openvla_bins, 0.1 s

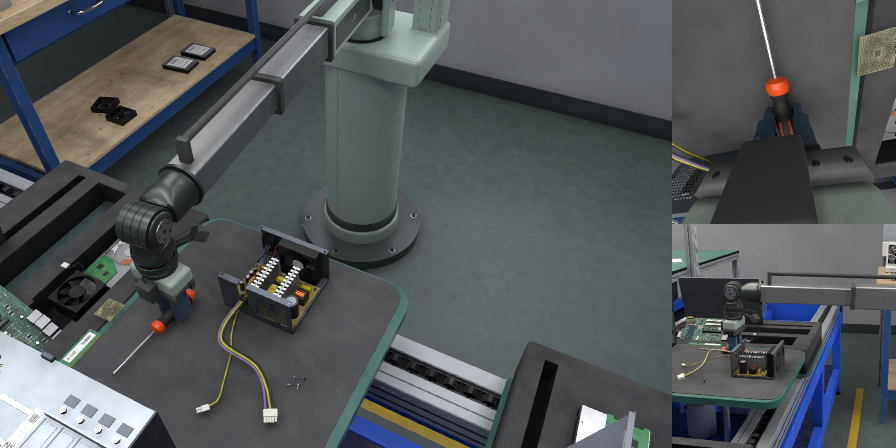R -292 155 995, 0 70 72, -86 -36 36, 26. Camera 855, -1 -70 -72

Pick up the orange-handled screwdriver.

129 120 127 126 127 127 1
